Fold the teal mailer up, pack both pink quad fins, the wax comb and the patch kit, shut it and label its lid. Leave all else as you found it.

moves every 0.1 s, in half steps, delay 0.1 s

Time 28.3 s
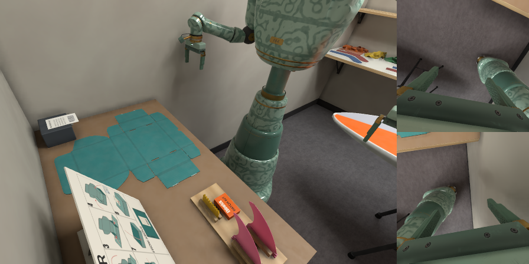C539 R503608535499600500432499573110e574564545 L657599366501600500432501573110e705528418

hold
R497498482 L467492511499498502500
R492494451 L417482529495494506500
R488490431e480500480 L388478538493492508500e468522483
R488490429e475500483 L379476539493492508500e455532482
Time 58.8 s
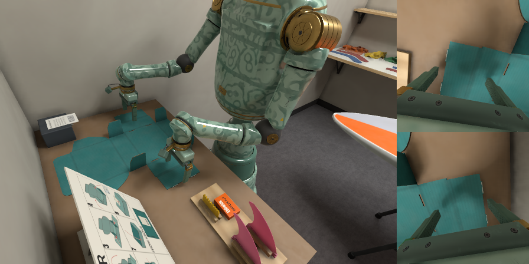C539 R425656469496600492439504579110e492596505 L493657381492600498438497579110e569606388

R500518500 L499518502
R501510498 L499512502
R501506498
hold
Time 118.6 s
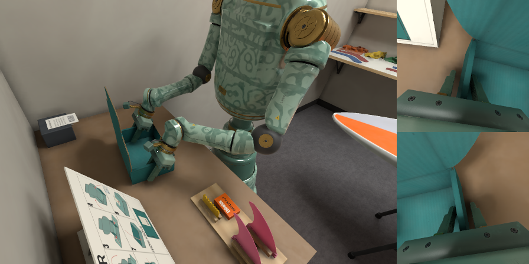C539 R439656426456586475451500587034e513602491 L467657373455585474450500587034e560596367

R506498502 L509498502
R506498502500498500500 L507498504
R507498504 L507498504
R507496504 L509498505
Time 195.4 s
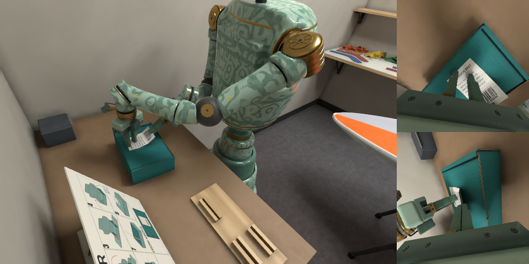C539 R463635413433561459552579532000e525621500 L447643400500600500547500588022e516586384

R502500501500498500530 L500506500
R506500502
R521496513500500500500
R534492524501500498500 L500506500500500500503
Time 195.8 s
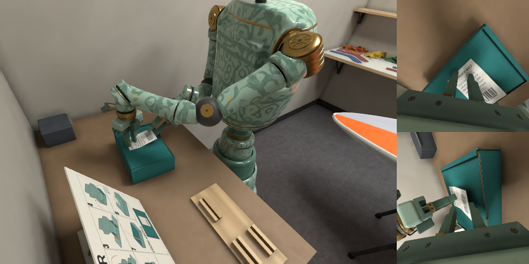C539 R464635413433561458552579532030e525621501 L446643401500600500547500588022e516586384

R525490527504500495500 L500506500500500500503
R505490525508498491500
R489490525510496488500 L503500500
R482492530512496486500e494500489 L507494501
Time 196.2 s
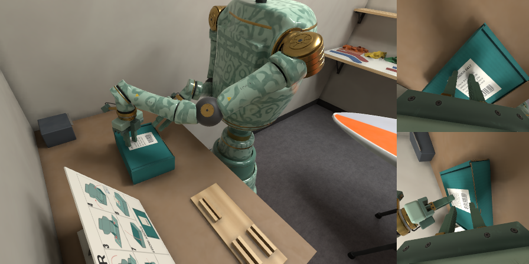C539 R468632419437566460555575536030e531621503 L447643401500600500547500588025e516586384

R483492532513496485500e492498485 L509486502
R481490534515496486500e490496481 L512484508
R472488545516494487500e485496484 L530490518
R460490555519490487500e475498489 L543498524
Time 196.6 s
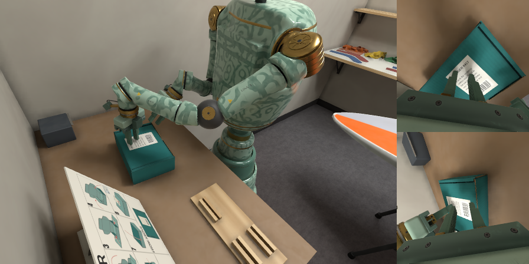C539 R463631427445576465561565546030e529621500 L449640402500600500547500588025e517588382

R449490556519484490500 L533510520
R439490553519482493500 L515518510
R427492551520478496500 L505516504
R418494548518474500500e422488517 L501510498
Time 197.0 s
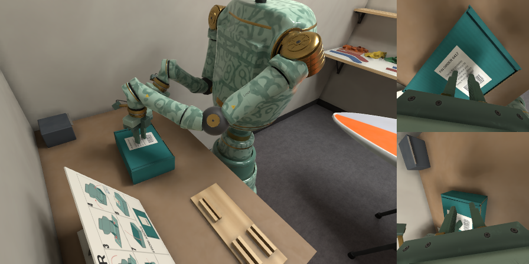C539 R451629439455584470558553562030e521620498 L455643406500600500547500588025e522593381

R410494549519472503500e412482532
R410496546517474504500 L503502500
R442496527510484504500 L507492504
R482498508503494503500 L516482509
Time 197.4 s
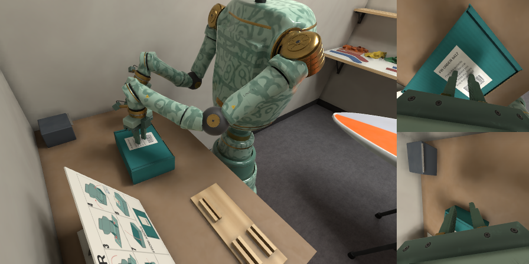C539 R432628448458587473542545579030e503616503 L455643406500600500547500588025e522593381

L534482519502500501500
L546494526
L533510520
L515518510
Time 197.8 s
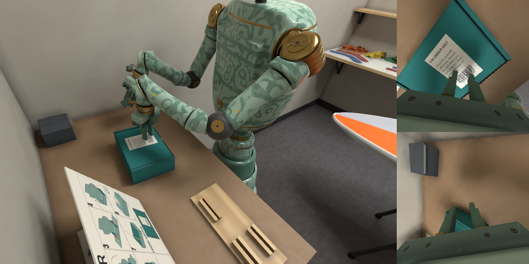C539 R431628449458587473541545580030e501616504 L462641410500600500547500588025e525596380

L505516504
L502508501
L500504500
hold
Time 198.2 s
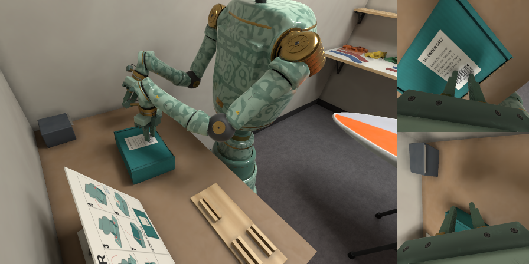C539 R431628449458587473541545579030e502616504 L463643411500600500547500588025e527598380

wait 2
L500490500500500500535
L503472497
L514456478
L528452455
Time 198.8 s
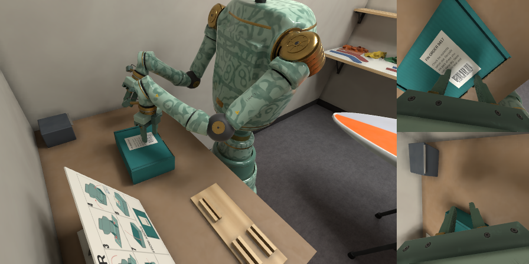C539 R431628449458587473541545579030e502616504 L463640411500600500547500588060e526597379

L534456439500498500500
L535460432499494502500
L534462424497490503500e529470414
L534466415496484505500
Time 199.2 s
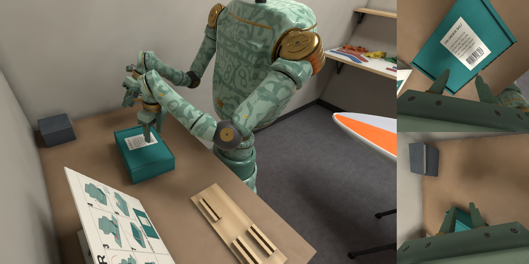C539 R431628448458587473541545579030e502616504 L470631399498600499545501589060e531595366

L531468406496478507500
L529470399495476512500
L529476396495474515500e567494444
L527482402495472515500e566500457
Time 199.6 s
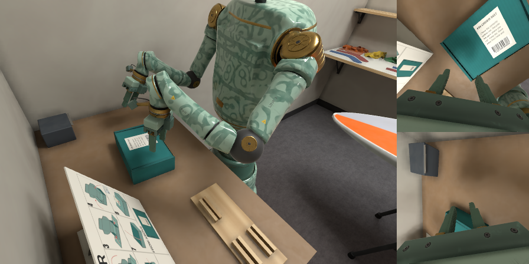C539 R431628448458587473541545579030e502616504 L477623379492600495531507595060e542589349

L518490433496480507500
L509496468497492503500
L501498490499498502500
hold
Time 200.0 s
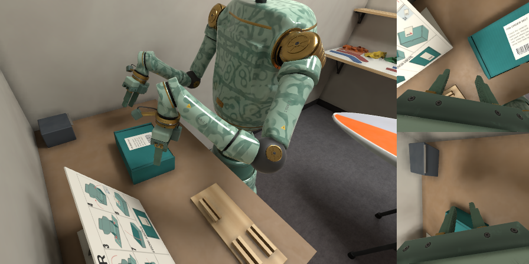C539 R431628448458587473541545579030e502616504 L481621364486599491517511598060e552589342

hold
hold
hold
hold
